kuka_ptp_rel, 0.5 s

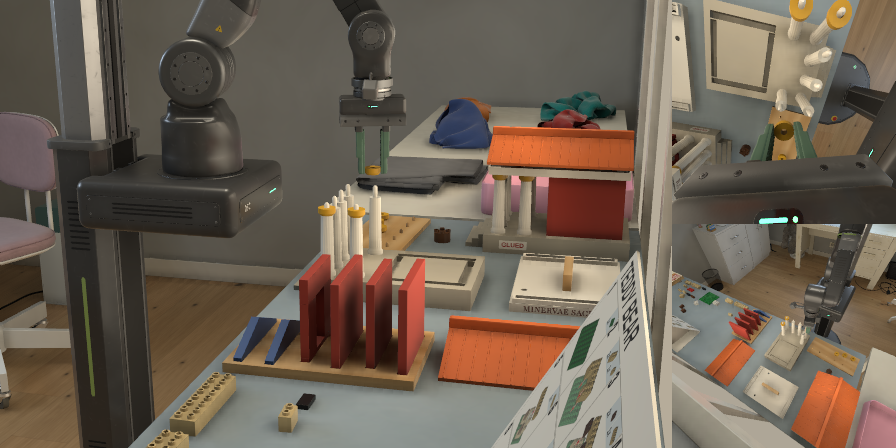R joints -12 29 120 1 31 84, 376 2 183, 0 1 -100, -96 -29 -1, 27. Torso joints 541. Base. Camera 757 -1552 521, -27 93 -27, 96 27 -1

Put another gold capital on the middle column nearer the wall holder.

PTP_REL {A1 17.15, A2 -5.18, A3 1.40, A4 -0.16, A5 3.86, A6 -18.43}
GRIP(0.0)
